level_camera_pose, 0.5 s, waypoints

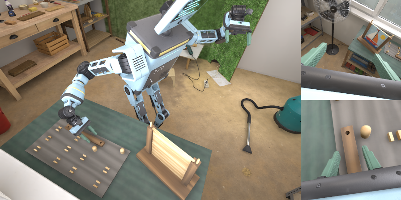R -335 884 542, 58 77 -28, -43 0 -90, 52. L 503 404 872, -11 48 -87, -99 -5 10, 110. Base. Camera 930, 2 71 70, 100 -3 0
R416721385558577472457500410052 L626601468489548413401495510110 B500500500

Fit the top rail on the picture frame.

R417726385558577472457500410052
